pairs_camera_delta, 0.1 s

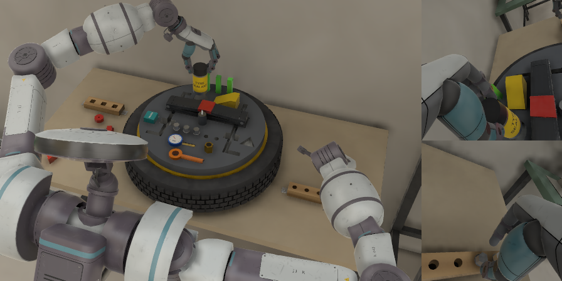R 411 149 1672, -1 72 70, 75 -46 48, 18, tips 21 31 153, 23 85 155, 8 54 93. L -37 -254 1776, -1 72 69, -98 12 -14, 41, tips 22 -27 153, 30 -88 154, 5 -88 155. Base. Camera 1359, 0 -72 -70

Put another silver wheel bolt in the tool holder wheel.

R: position x=-1 y=+1 z=+3 rotation rx=+0.2 ry=+0.0 rz=-0.6 grip=+1 thumb thumb_x=+0 thumb_y=+0 thumb_z=+0 index index_x=+0 index_y=+0 index_z=+0 middle middle_x=+0 middle_y=+0 middle_z=-1 | L: position x=+1 y=+17 z=+18 rotation rx=+0.3 ry=+0.2 rz=-0.3 grip=-15 thumb thumb_x=+2 thumb_y=-30 thumb_z=-9 index index_x=-1 index_y=+22 index_z=-6 middle middle_x=+1 middle_y=+12 middle_z=-4 | base forward=+0 left=+0 turn_left=+0.0
